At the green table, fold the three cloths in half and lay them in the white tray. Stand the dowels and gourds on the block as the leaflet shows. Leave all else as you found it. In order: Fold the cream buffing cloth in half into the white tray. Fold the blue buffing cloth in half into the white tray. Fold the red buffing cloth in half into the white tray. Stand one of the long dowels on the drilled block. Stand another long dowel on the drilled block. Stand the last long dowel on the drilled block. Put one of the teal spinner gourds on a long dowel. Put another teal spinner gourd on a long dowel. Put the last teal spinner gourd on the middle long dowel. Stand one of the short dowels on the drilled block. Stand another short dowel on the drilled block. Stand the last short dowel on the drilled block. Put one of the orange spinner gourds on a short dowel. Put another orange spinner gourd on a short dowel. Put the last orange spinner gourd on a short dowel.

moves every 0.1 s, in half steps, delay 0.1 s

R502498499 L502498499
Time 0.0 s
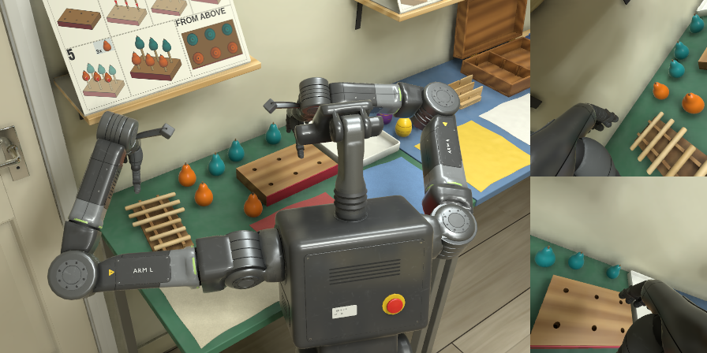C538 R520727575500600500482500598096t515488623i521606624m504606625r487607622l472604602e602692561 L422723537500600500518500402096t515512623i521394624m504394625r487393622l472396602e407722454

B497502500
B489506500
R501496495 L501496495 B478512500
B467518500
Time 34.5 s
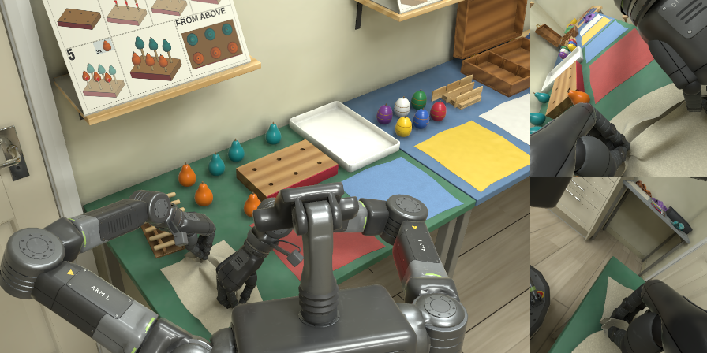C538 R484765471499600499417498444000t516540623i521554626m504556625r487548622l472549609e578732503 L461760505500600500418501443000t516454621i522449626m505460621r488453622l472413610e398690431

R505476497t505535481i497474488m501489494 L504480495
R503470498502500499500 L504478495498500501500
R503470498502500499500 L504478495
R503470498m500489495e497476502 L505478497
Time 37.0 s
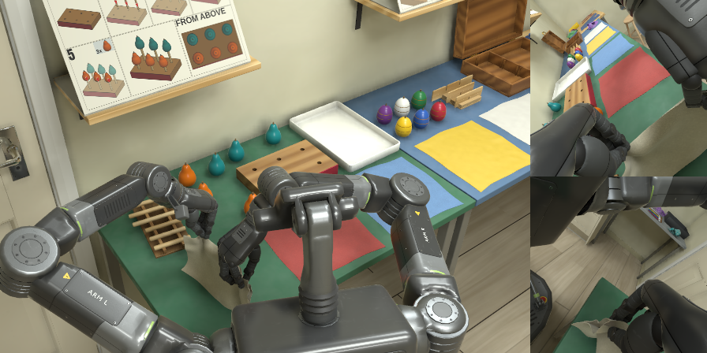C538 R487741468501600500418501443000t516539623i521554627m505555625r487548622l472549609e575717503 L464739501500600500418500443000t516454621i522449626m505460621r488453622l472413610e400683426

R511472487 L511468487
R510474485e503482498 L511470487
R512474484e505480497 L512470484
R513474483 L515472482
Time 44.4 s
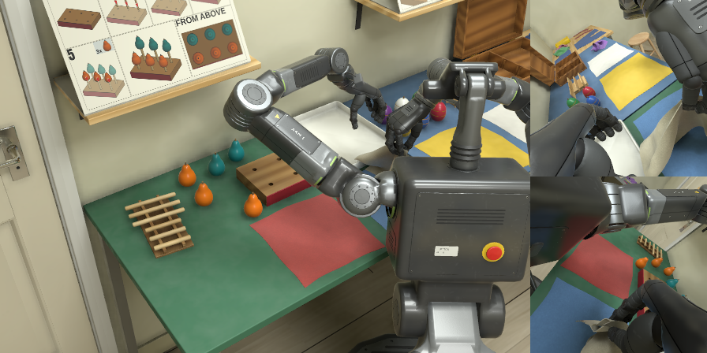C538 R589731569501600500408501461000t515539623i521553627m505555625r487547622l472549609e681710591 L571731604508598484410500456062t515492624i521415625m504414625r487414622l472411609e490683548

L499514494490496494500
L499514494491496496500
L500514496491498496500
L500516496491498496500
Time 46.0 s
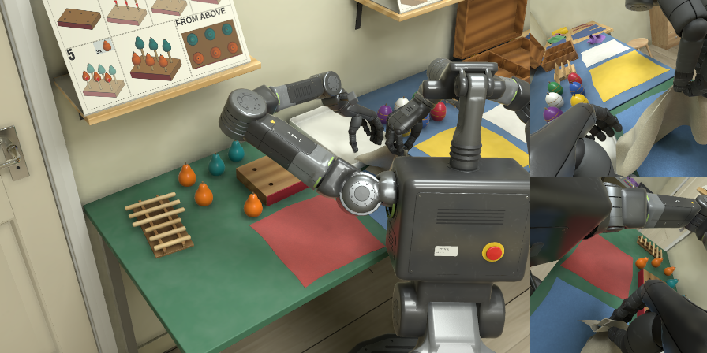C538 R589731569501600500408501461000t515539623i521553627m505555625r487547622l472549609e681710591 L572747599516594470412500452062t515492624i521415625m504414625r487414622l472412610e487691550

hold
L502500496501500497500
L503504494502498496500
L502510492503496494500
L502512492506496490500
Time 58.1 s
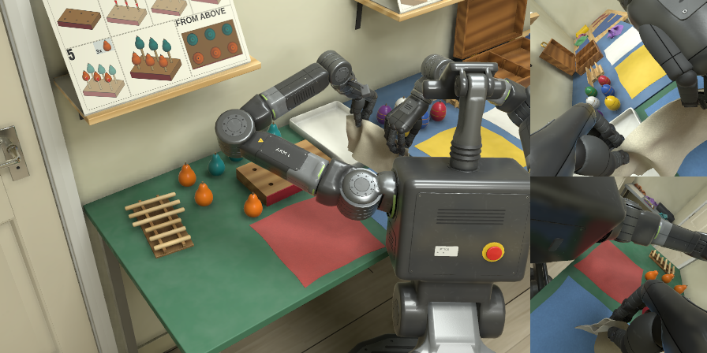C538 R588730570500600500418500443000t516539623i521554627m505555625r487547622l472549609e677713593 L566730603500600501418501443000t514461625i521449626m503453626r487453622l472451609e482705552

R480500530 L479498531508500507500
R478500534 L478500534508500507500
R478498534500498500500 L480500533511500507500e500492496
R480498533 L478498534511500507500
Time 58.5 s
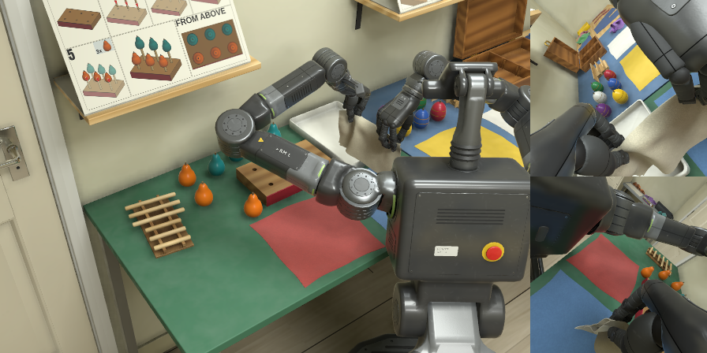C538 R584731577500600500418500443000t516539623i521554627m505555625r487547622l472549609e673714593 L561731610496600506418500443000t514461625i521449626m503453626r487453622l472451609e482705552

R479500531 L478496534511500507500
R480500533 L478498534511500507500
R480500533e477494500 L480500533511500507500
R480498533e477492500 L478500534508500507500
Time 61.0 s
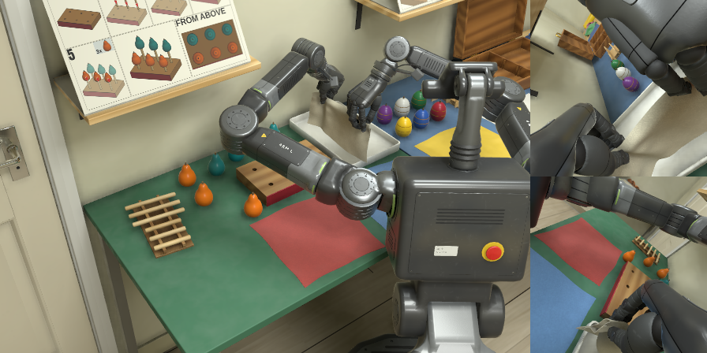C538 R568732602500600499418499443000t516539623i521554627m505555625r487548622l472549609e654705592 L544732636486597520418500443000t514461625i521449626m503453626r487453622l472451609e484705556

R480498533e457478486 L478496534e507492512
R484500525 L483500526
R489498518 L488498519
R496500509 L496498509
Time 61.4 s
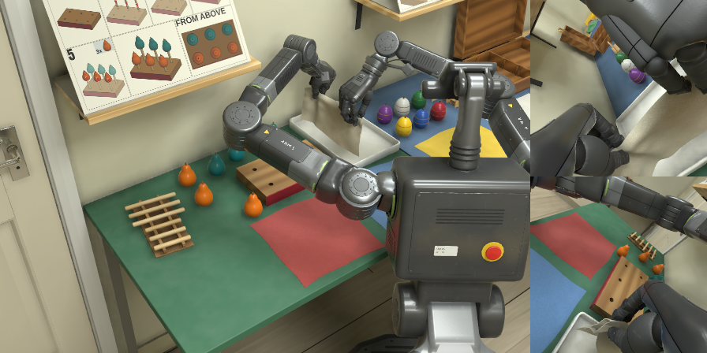C538 R563732609500600499418499443000t516539623i521554627m505555625r487548622l472549609e646701589 L539732643486597520418500443000t514461625i521449626m503453626r487453622l472451609e486703558

hold
hold
hold
hold
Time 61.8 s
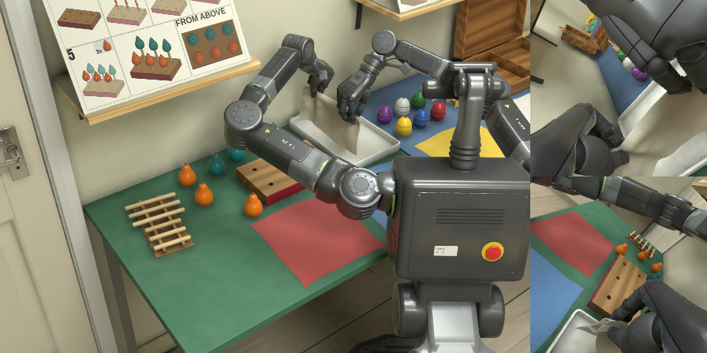C538 R562732611500600499418500443000t516539623i521554627m505555625r487548622l472549609e644702589 L538732645486597520418500443000t514461625i521449626m503453626r487453622l472451609e487703559

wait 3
L501498497
R502502496 L501504497
R501510497 L501510497
R502518499501502502500 L502516499
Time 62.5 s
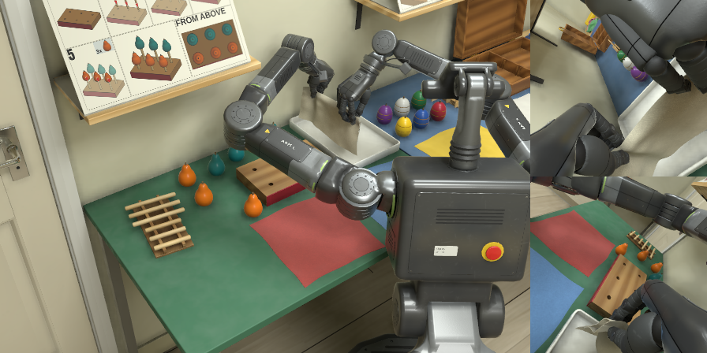C538 R562733610500600499418500443000t516539623i521554627m505555625r487548622l472549609e644702589 L538733645486597520418500443000t514461625i521449626m503453626r487453622l472451609e486703558

R502524499 L502522499500498500500
R503524498 L503524498e496504498
R503524498502500499500 L503524498e496500498
R503524498500500500500 L504524500e498500501
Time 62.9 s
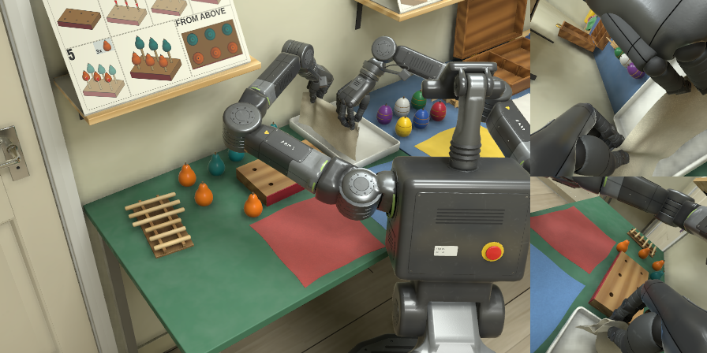C538 R562738611499600500418499443000t516539623i521554627m505555625r487548622l472549609e646705590 L538738645486597520418500443000t514461625i521449626m503453626r487453622l472451609e486705558

R504526500499500503500 L507524500498500501500
R509524504498500504500 L512522505497500502500
R516520507497500506500 L517518509497498502500
R518516508497500506500 L519516510497498502500
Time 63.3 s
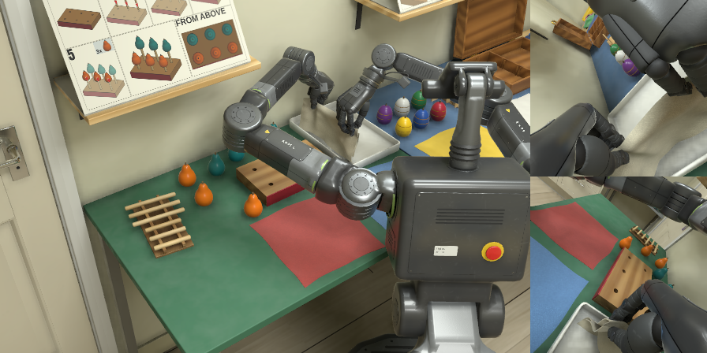C538 R563743611498600499417498444000t516539623i521554627m505555625r487548622l472549609e648708591 L539743646485597519418499443000t514461625i521449626m503453626r487453622l472451609e486705559

R521516509497500506500 L519514510
R522514510498500504500 L520512511498500504500
R523512512498500504500 L519512512
R520512511496500505500 L520512511497500502500e519488521
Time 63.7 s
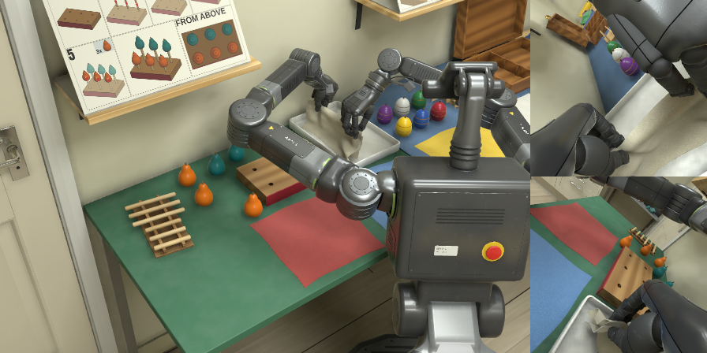C538 R566747614494600497418494444000t516539623i521554627m505555625r487548622l472549609e652712592 L543747648484597516419496442000t514461625i521449626m503453626r487453622l472451609e489704562

R522512510496500505500 L520514511497498502500e520484519
R522514510498500504500 L520512511
R522514510499500505500 L519514510499500503500
R519516510498500504500 L519516510498500501500
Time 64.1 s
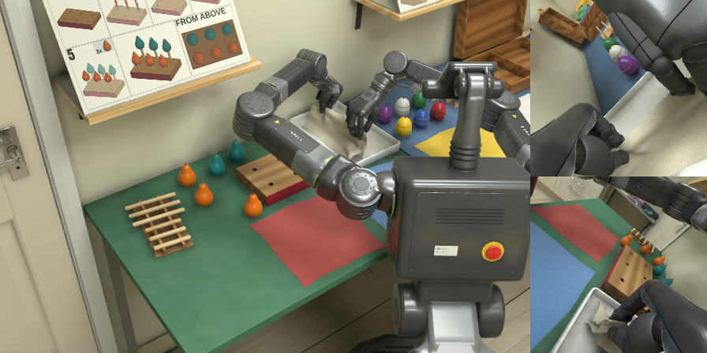C538 R570750616491599494418490444000t516539623i521554627m505555625r487548622l472549609e656716593 L547750651482597514419493441000t514461625i521449626m503452626r487453622l472451609e493702566

R519518510498500504500 L518516511498500501500
R518518508498500504500e508510502 L518518511498500501500
R519516510498500504500 L517516509498500501500
R519516510498500504500 L518516508498498501500
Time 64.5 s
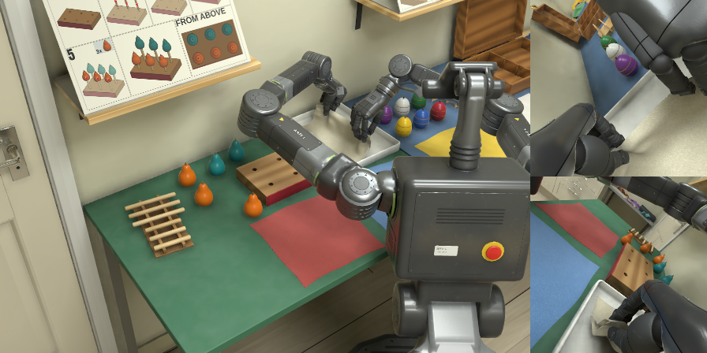C538 R574754619488599493418486444000t516539623i521554627m505555625r487548622l472549609e659719594 L550754653481597513419492442000t514461625i521449626m503452626r487453622l472451609e496702570

R518518508498500504500 L518516508498498501500
R517518509498500504500 L518518508
R518516511 L517516509498500501500
R519518510498500504500 L517516509
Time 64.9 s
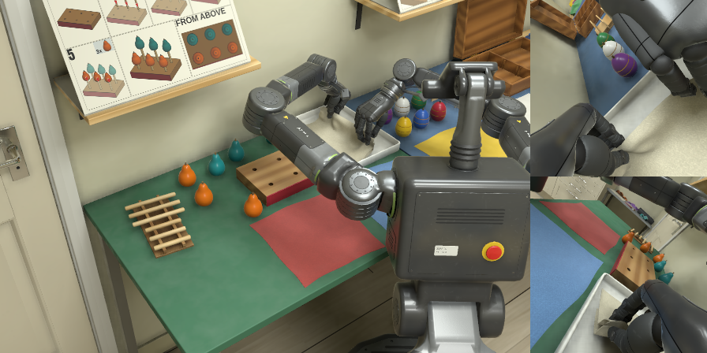C538 R577758621486599491419483444000t516539623i521554627m505555625r487548622l472549609e661722594 L554758655480597511420490441000t514461625i521449626m503452626r487453622l472451609e499703573

R518516508 L517516509499500503500
R515514505499500503500 L513514506
R509508504499500503500 L509508504
R505504501 L505502501500500500500
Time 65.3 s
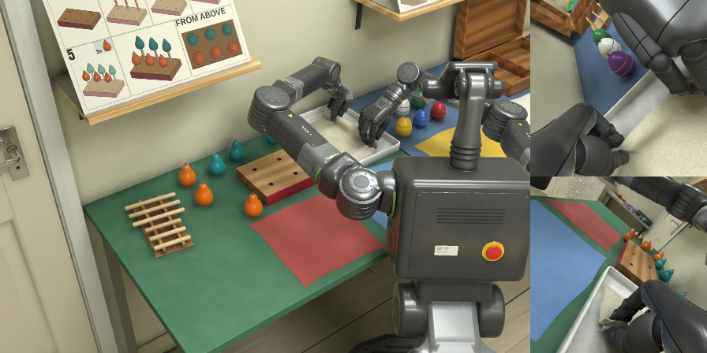C538 R580762623484598489419481445000t516539623i521554627m505555625r487548622l472549609e663725594 L557762658479597510420489441000t514461625i521449626m503452626r487453622l472451609e502703576

R503500498
hold
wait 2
Rt504532484i497477489m499490495r500501500l500502500 Lt506462480i498520490m502509494r500498500l500498500
Rt501516493i499491496m499498498r500508500l499507501 Lt504480491i500507496m501498498r500492500l499492501
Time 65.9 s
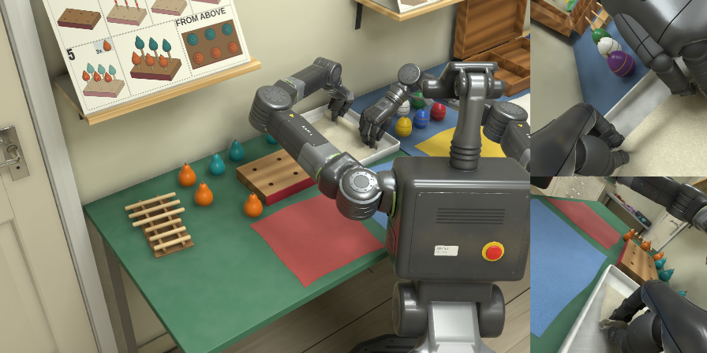C538 R581763624483598489419480445000t516539623i521554627m505555625r487548622l472549609e663726594 L557763658479597510420489441000t514461625i521449626m503452626r487453622l472451609e503704577

Rt500496500i499508500m499508500r500515500l499518501 Lt502503498i500490500m500488500r499480502l499485501
Rt499488501i499513500m500510500r500516500l500518500 Lt501513499i499485500m501486500r500486500l500484500
Rt499485502i499516500m500511500r501511500l501514499 Lt501516500i499484499m501485499r501492499l501490500
Rt499489501i500508499m500506500r501506500l501505499 Lt500512501i499491500m501490500r501495498l501493499
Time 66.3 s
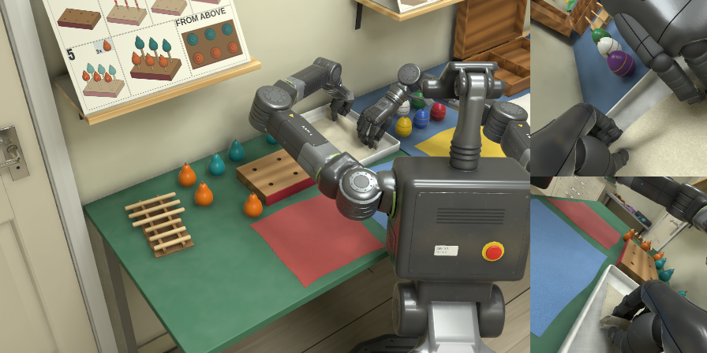C538 R581763624483598489419480445008t516537623i521559626m504561625r487561622l472563610e663726594 L557763658479597510420489441005t515462623i521441626m503442625r487438623l471438610e503704577

Ri500502499m500502500 Lt500504501i500498500m500496500
Rt501500500i500498499m500499500
Rt500501500
Ri500499500
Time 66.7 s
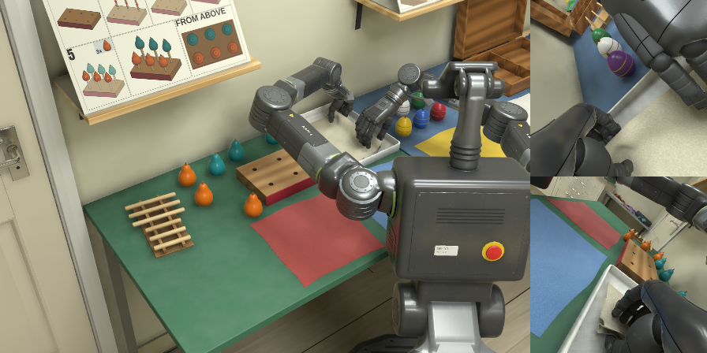C538 R581763624483598489419480445025t515527624i521567625m504567625r488567622l472569609e663726594 L557763658479597510420489441025t515473625i521433626m504433625r488433621l472431609e503704577

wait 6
R505494501 L505496501
R511492503 L511492503
R515486505 L515488505
R517484506500498500500 L517484506
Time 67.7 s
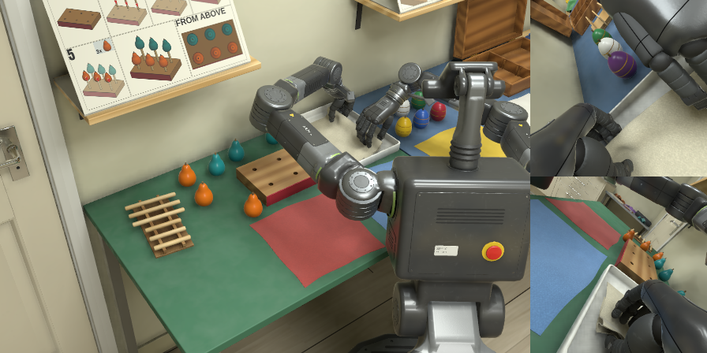C538 R581762624483598489419480445024t515527624i521566625m504566625r488567622l472569609e664725594 L558762659479597510420489441025t515473625i521433626m504434625r488433621l472431609e504704577

R516478507 L517480506498500501500
R512476505 L514476504
R511474503 L513474502
R509476499 L511474498
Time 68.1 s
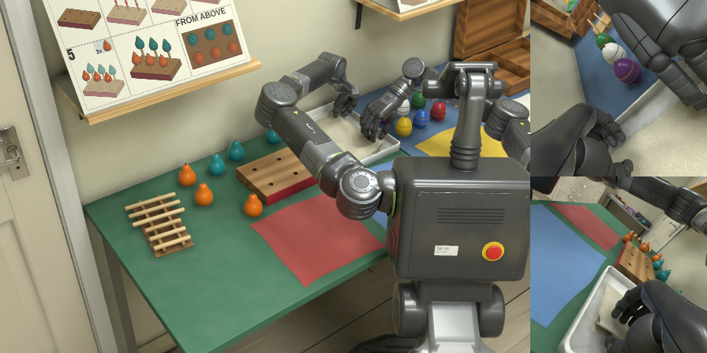C538 R584758626483598489420480444024t515527624i521566625m504566625r488567622l472569609e664724594 L561759660479597509420488441025t515473625i521433626m504434625r488433621l472431609e507702579

R510474497 L510474497
R508472493 L508476493
R506472490e503482501 L506476490
R505476488 L505476488
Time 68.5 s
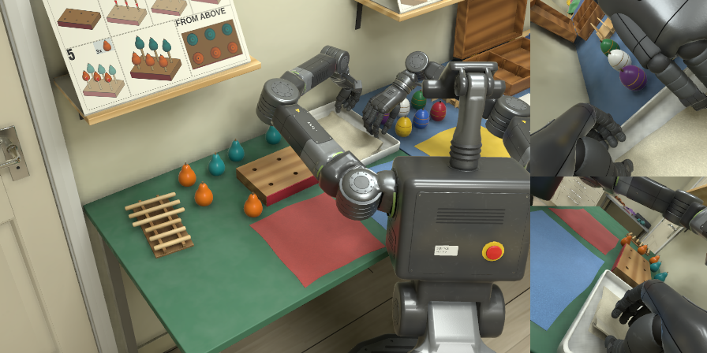C538 R586754626484598489419480444024t515527624i521566625m504566625r488567622l472569609e665721594 L562754660479597509420488441025t515473625i521433626m504434625r488433621l472431609e508700579

R506476487 L505474488
R506478483 L505476485
R505478481 L504476484
R506480478 L503478482
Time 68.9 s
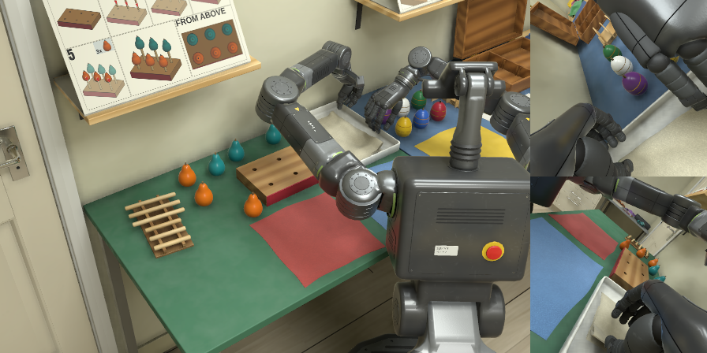C538 R587749624483598489419480444024t515527624i521566625m504566625r488567622l472569609e667718594 L563750658479597509420488441025t515473625i521433626m504434625r488433621l472431609e507697578

R506480478 L501480481
R504482479 L501482481
R502486483 L500486484
R501490486 L500488488
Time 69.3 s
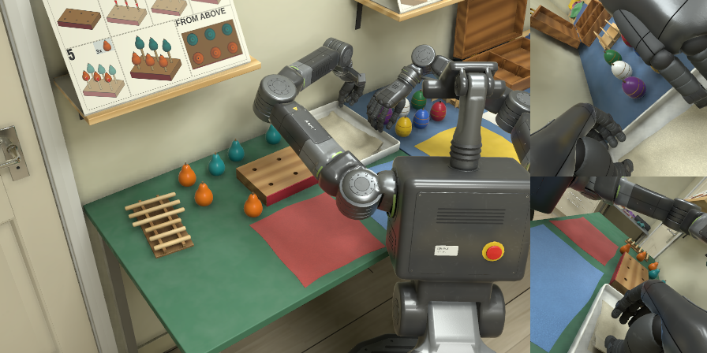C538 R587746620483598489420480444024t515527624i521566625m504566625r488567622l472569609e671717594 L563746654479597509420488441025t515473625i521433626m504434625r488433621l472431609e505695576

hold
L502496496
hold
hold
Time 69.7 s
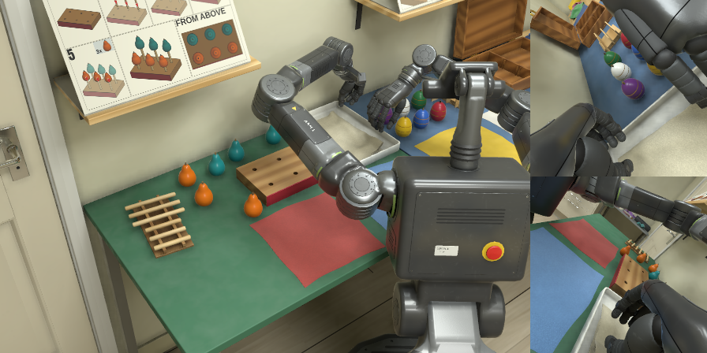C538 R587745618483598489419480444024t515527624i521566625m504566625r488567622l472569609e672717594 L563745653479597509420488441025t515473625i521433626m504434625r488433621l472431609e505695575

R503502501
R503506505
R503512510
R503516512
R503518512
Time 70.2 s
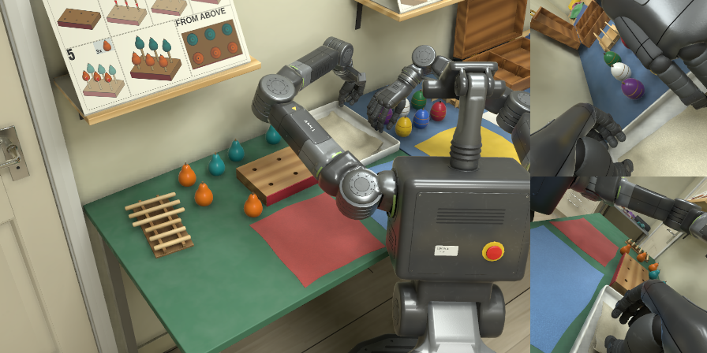C538 R587746620483598489420480444024t515527624i521566625m504566625r488567622l472569609e671718594 L563745653479597509420488441025t515473625i521433626m504434625r488433621l472431609e505695575

R503518512
R500518512
R499520510e485504502
R500520507
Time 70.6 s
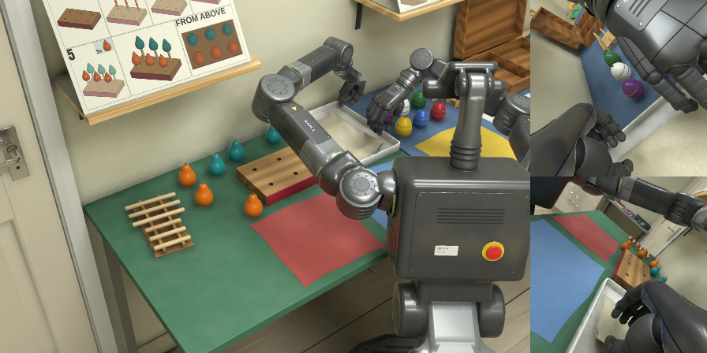C538 R587750623483598489420480444024t515527624i521566625m504566625r488567622l472569609e669720594 L563745653479597509420488441025t515473625i521433626m504434625r488433621l472431609e505695575

R500520504
R498522501500500500500
R497522499
R496522498
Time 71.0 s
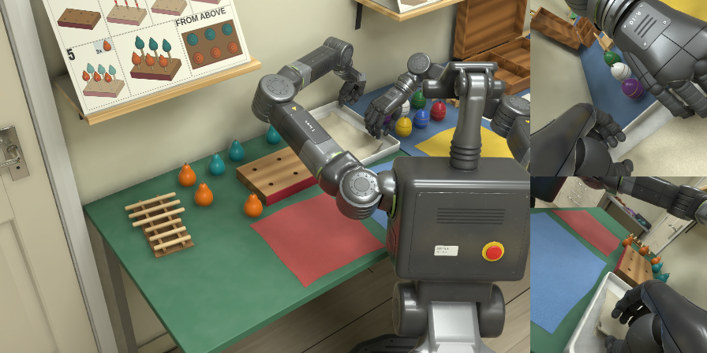C538 R587755624484598489420480444024t515527624i521566625m504566625r488567622l472569609e667722594 L563745653479597509420488441025t515473625i521433626m504434625r488433621l472431609e505695575

R495522496
R494522494
R494520494
R494516494
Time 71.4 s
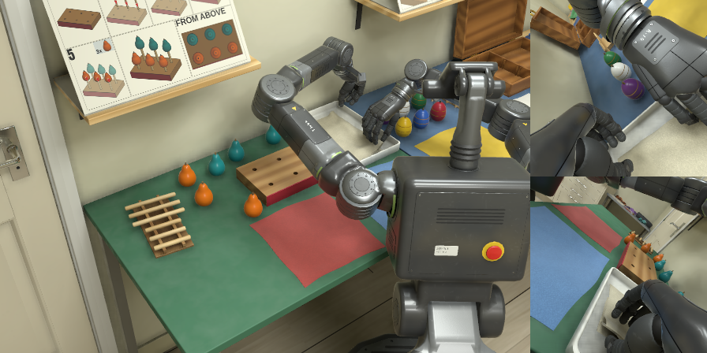C538 R585760624484598489420480444024t515527624i521566625m504566625r488567622l472569609e667725594 L563745653479597509420488441025t515473625i521433626m504434625r488433621l472431609e505695575

R497510495
hold
hold
hold
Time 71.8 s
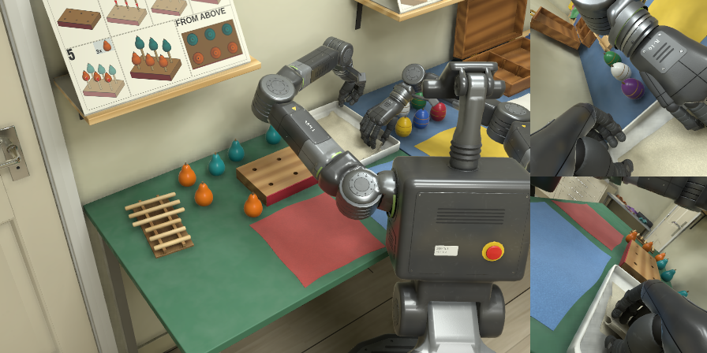C538 R584763624484598489420480444024t515527624i521566625m504566625r488567622l472569609e666726594 L563745653479597509420488441025t515473625i521433626m504434625r488433621l472431609e505695575

hold
Rt500502500i500497500m500497500r500496500l500497500
Rt500504500i500495500m500495500r500494500l500495500
Rt500504500i500495500m500495500l500495500
Rt500504500i500494500m500495500r500494500l500495500
Rt500504500i500494500m500495500r500494500l500495500
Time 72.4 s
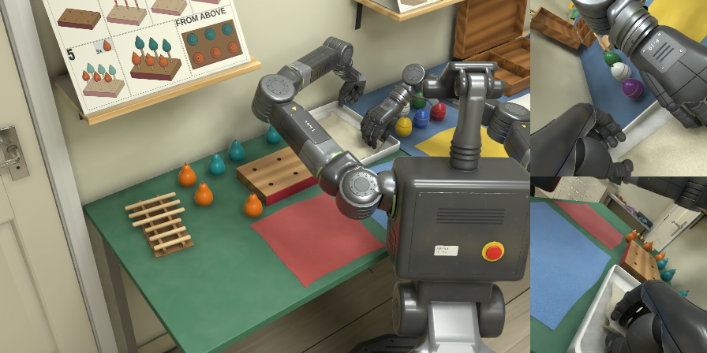C538 R584763624484598489420480444017t515531624i521562626m504562625r488562622l472564609e666726594 L563745653479597509420488441025t515473625i521433626m504434625r488433621l472431609e505695575

Rt500504500i500494500m500495500r500494500l500495500
Rt500504500i500494500m500495500r500494499l500495500
Rt500504500i500494500m500495500r500494499l500495500
Rt500504500i500494499m500495500r500494500l500495500
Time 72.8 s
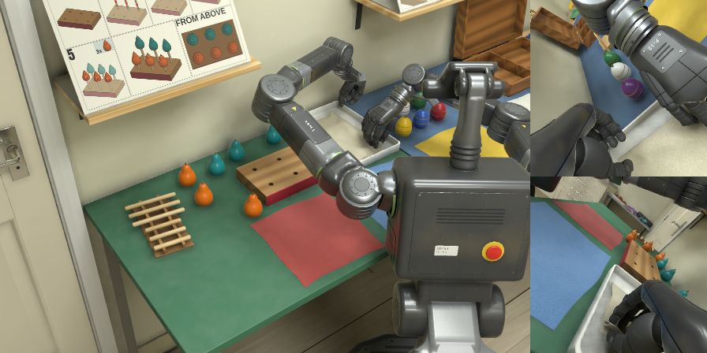C538 R584763624484598489420480444006t515535624i521556626m504556625r488555622l472558609e666726594 L563745653479597509420488441025t515473625i521433626m504434625r488433621l472431609e505695575

Rt500504500i500493499m500495500l500495500
Rt500505500i500494498m500495500r500496500l501494500
Rt500507500m500494500
Rt500506499i500497499m500497499
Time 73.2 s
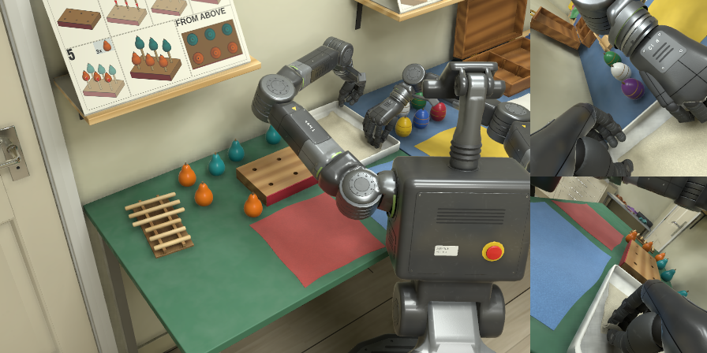C538 R584763624484598489420480444000t515536625i522551626m504551626r488549622l472552609e666726594 L563745653479597509420488441025t515473625i521433626m504434625r488433621l472431609e505695575

Rt502519493i499490496m501495497
Rt504533484i497482492m501491494
Rt506542476i496477488m501488493
Rt506541477
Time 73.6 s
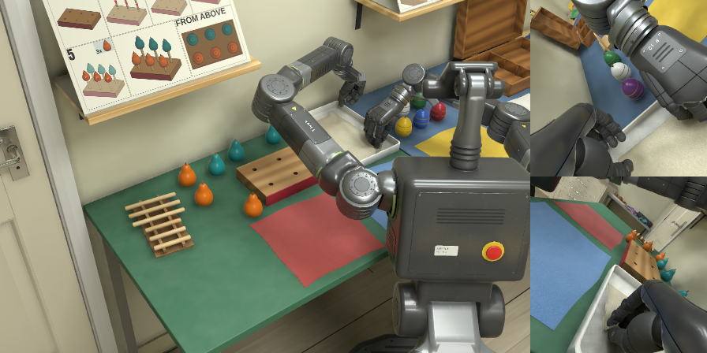C538 R584763624484598489420480444000t515539625i523550625m504549626r488547621l473549609e666726594 L563745653479597509420488441025t515473625i521433626m504434625r488433621l472431609e505695575

Ri496478489
hold
hold
hold
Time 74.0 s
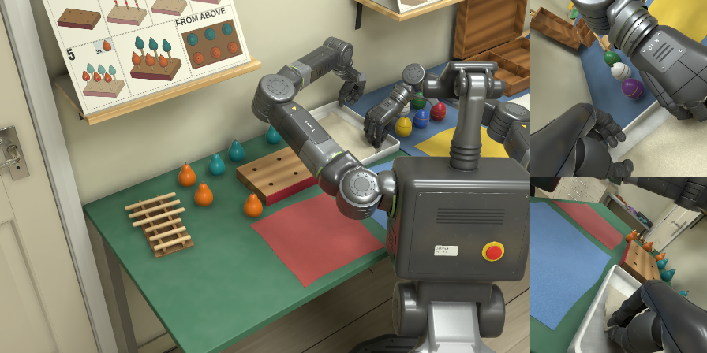C538 R584763624484598489420480444000t514540625i521549625m506549626r488547621l473549609e666726594 L563745653479597509420488441025t515473625i521433626m504434625r488433621l472431609e505695575

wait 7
R502496499501500497500
R502492499
R502488499502500496500
R502486499504500495500
R504484500506500494500
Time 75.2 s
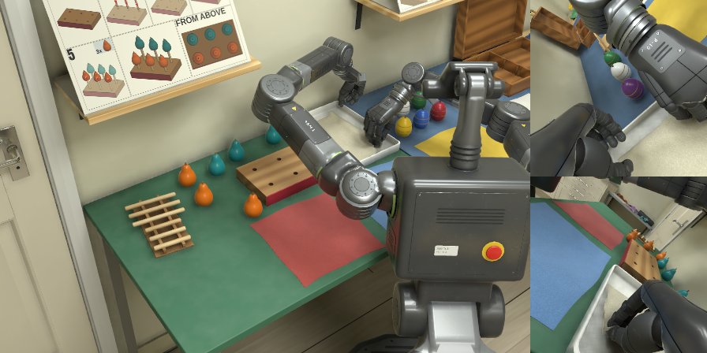C538 R585762624486598489419482444000t514540625i521549625m506549626r488547621l473549609e666725594 L563745653479597509420488441025t515473625i521433626m504434625r488433621l472431609e505695575

R504484500506500494500
R505484501503500494500
R505486501503500494500
R508488502505500493500
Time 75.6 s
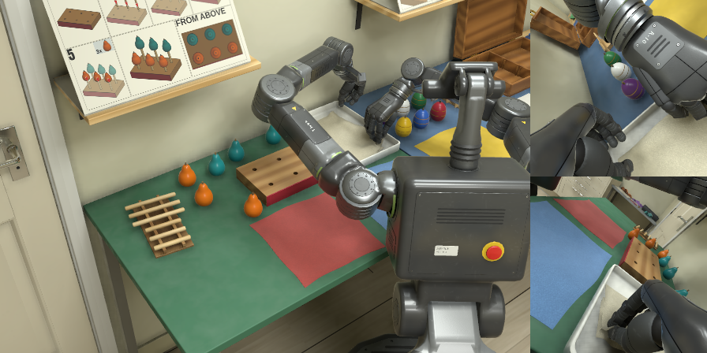C538 R585759625490599493419487443000t514540625i521549625m506549626r488547621l473549609e665722594 L563745653479597509420488441025t515473625i521433626m504434625r488433621l472431609e505695575

R508488502506500494500e496480500
R508486502504500495500
R509488504504500495500
R509490504503500494500
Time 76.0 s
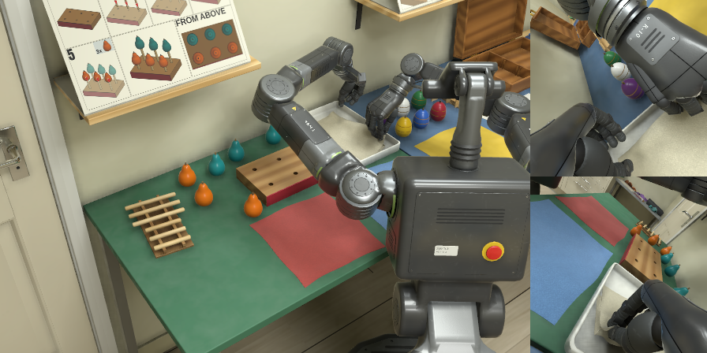C538 R587757626494600496418493443000t514540625i521549625m506549626r488547622l473549609e665718594 L563745653479597509420488441025t515473625i521433626m504434625r488433621l472431609e505695575

R509490504504500495500
R511492503504500495500
R512492505504500495500
R509494504502500496500
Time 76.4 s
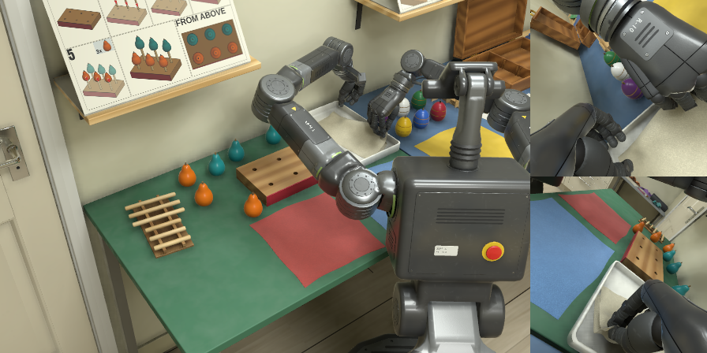C538 R588756627498600498418498443000t514540625i521549625m506549626r488547622l473549609e664716594 L563745653479597509420488441025t515473625i521433626m504434625r488433621l472431609e505695575

R505494501502500496500
R504496500
hold
hold
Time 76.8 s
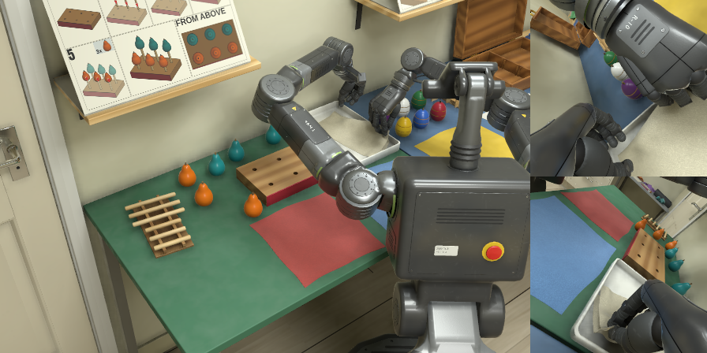C538 R590755628501600500418501443000t514540625i521549625m506549626r488547622l473549609e664715594 L563745653479597509420488441025t515473625i521433626m504434625r488433621l472431609e505695575

R501494497 L498494497502502499500
R499488498 L494492497503502498500
R496482498 L486488496
R494480497 L484488496505500497500
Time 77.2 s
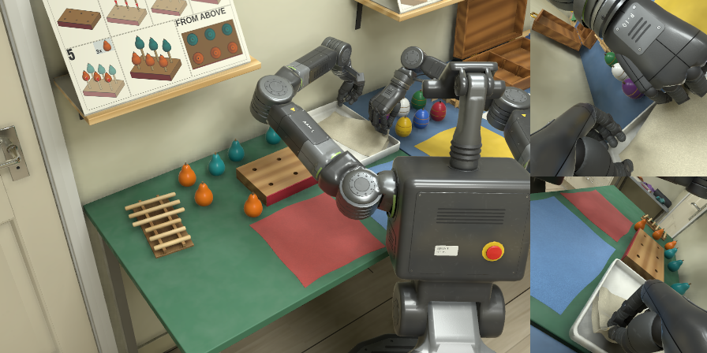C538 R589754628501600500418501443000t514540625i521549625m506549626r488547622l473549609e663715594 L562744653480597510419489442025t515473625i521433626m504434625r488433621l472431609e504695574

R492480498501502502500 L484486496505502497500
R492478498 L482488497505502497500
R492478498 L483486494505502497500
R491480496 L483486494506500499500
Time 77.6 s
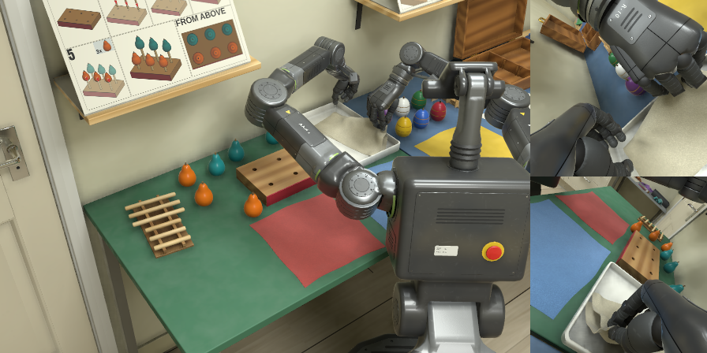C538 R587750628500600500417500444000t515540625i521549625m506549626r488547622l473549609e662713593 L558742653482597514419493442025t515473625i521433626m504434625r488433621l472431609e500696572

R491480496498500501500 L482486492506500499500
R491480496 L482488492505502497500
R488482495 L482488492505502497500
R486482496 L482488492505502497500
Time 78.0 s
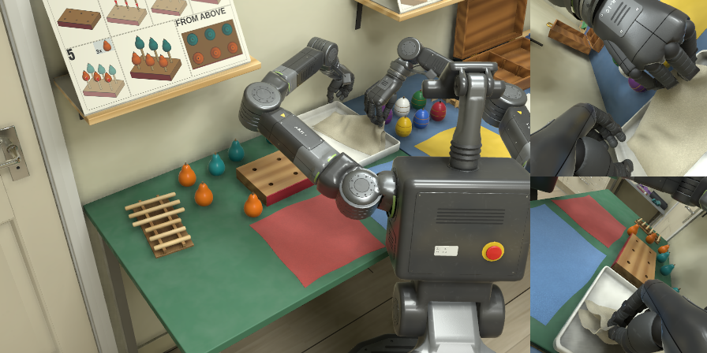C538 R585746628500600499417499443000t514540625i521549625m506549626r488547622l473549609e658711593 L554740652484597518418497443025t515473625i521433626m504434625r488433621l472431609e497696568

R486482496 L483488491505500497500e483512487
R488484495 L484488488503500498500e486516492
R487486494 L484488488e488512491
R487486494 L483488491e493502492
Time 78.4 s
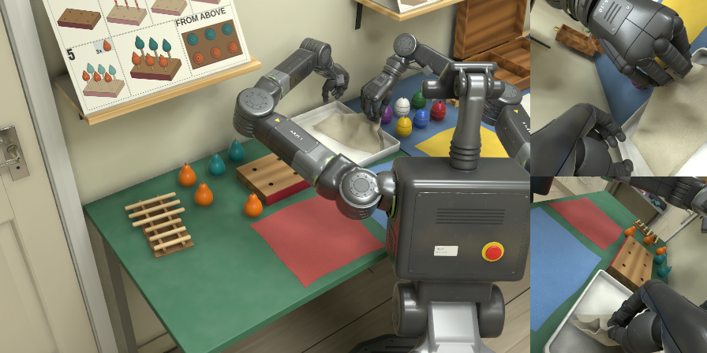C538 R582743628500600499417499444000t514540625i521549625m506549626r488547622l473549609e655709592 L550738650486597521418500443025t515473625i521433626m504434625r488433621l472431609e493698565

R484484493e475486493 L484488488
R484486493 L484490488
R484484493 L484486488
R486490492 L484490488
